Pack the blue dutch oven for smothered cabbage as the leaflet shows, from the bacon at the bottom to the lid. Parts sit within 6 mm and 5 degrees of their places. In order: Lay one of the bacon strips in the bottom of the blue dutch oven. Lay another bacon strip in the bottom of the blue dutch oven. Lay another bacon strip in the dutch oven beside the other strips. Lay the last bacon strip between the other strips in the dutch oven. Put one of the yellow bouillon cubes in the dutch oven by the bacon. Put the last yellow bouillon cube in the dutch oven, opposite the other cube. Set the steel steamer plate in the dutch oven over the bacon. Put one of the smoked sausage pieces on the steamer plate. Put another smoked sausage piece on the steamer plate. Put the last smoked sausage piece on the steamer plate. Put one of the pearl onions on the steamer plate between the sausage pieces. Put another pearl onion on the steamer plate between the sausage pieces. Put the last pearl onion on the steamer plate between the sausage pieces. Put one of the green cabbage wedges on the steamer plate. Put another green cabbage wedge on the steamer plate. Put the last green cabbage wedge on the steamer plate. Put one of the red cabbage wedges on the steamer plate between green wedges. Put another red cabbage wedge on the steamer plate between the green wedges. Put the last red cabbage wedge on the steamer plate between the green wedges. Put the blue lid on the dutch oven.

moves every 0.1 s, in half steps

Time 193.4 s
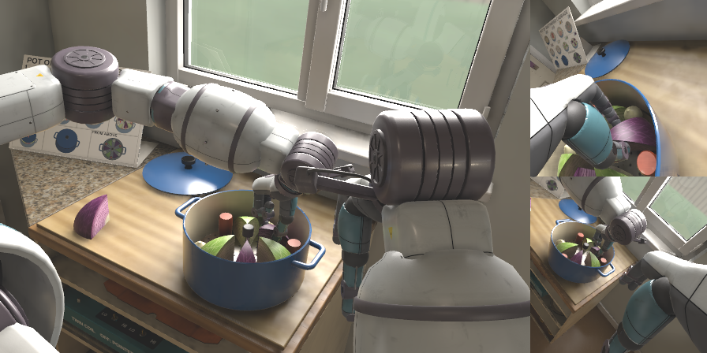C528 R533594370500600500511500599119t521486652i530630654m506630654e538626272 L513641455499600500555500416013t522466653i523420655m509444579e420570460

Lt500503500i499497500
Lt500506500i499492500m500501504
Lt500506500m500501508
Lt500503500m500502509
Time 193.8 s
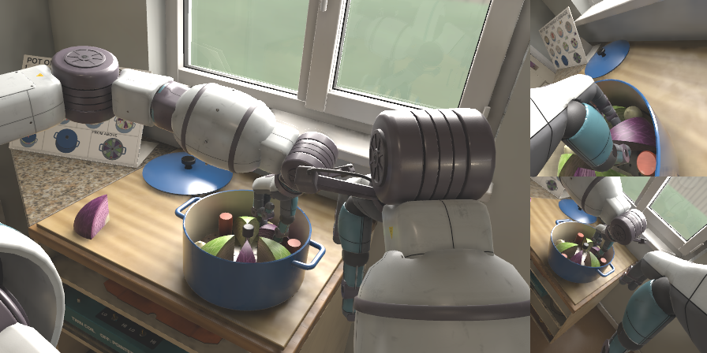C528 R533594370500600500511500599119t521486652i530630654m506630654e538626272 L513641455499600500555500416021t521471653i522414655m509446583e420570460

Li500499500m500500508
Lm500500505
hold
Lm499500502
hold
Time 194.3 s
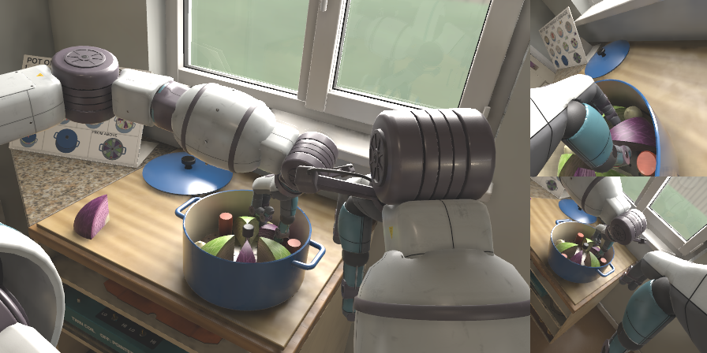C528 R533594370500600500511500599119t521486652i530630654m506630654e538626272 L513641455499600500555500416022t521472653i522412655m508446592e420570460

hold
L496476501500498500500
L487450502t500502501i499498500
L460426508502494499500
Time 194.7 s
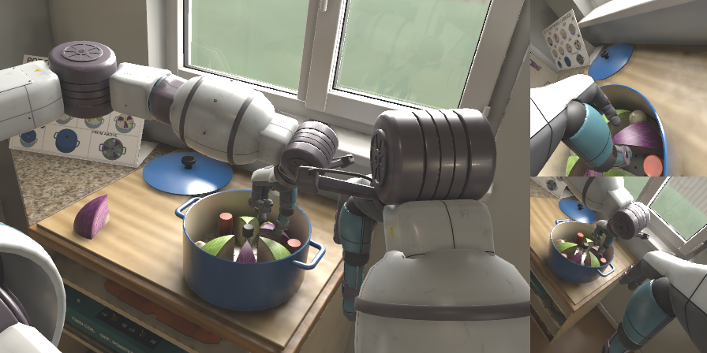C528 R534594370500600500511500599119t521486652i530630654m506630654e538626272 L511635455500600500556500417024t521473653i522411655m508446592e419567461

Re502500499 L429424517500492500500t500502500e441442534
L401436525500488500500i500499500e417404535
L384454529498486501500i500499500e411374522
L377470529498484501500e406362509
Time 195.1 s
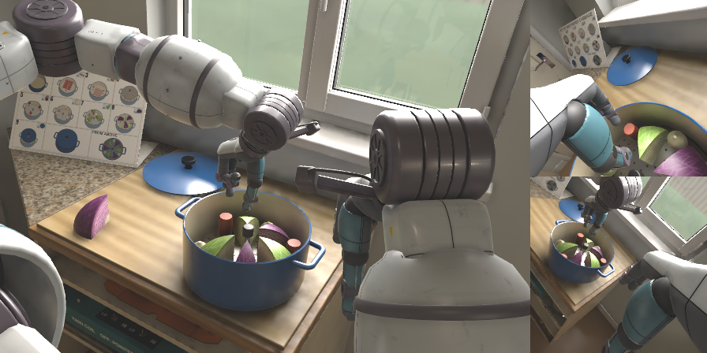C528 R533594370500600500511500599119t521486652i530630654m506630654e538626272 L491624460501600501563500422025t521474653i522410655m508446593e404550467

L376478527498484501500e408370498
L372488530498484504500e405402503
L371494531498484504500e399446519
L372504533497484502500e395480531
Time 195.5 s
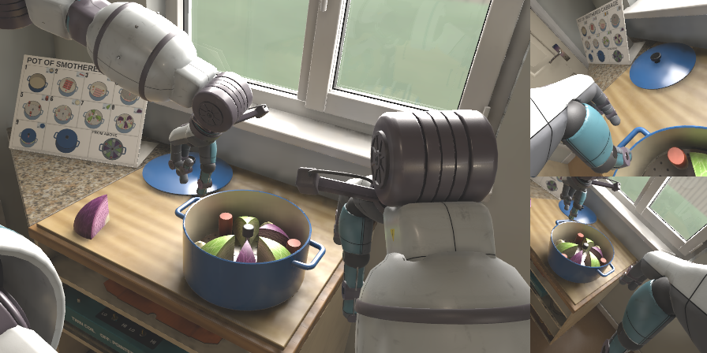C528 R533594369500600500511500599119t521486652i530630654m506630654e538626272 L466621466501600501570500429026t521474653i522410655m508446593e384530469

L373514531498484501500e393494532
L373526531499484503500e397504530
L377532529499484503500e400512528
L378536528499484503500e399512523
